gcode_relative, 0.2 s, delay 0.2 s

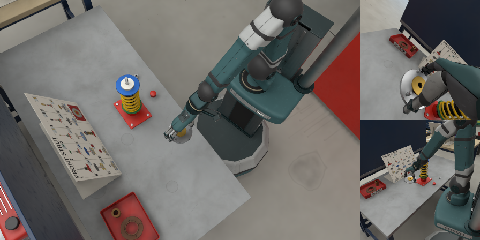R 444 -93 203, 0 1 -100, 96 -28 0, 91, tips 15 -7 124, 22 100 125, 4 100 125. Base. Camera 825 138 1372, -33 -21 -92, -64 77 6

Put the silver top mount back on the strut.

G91 G1 X-4.7 Y-39.5 Z26.1 A-0.1 B0.0 C-5.1 S76.6
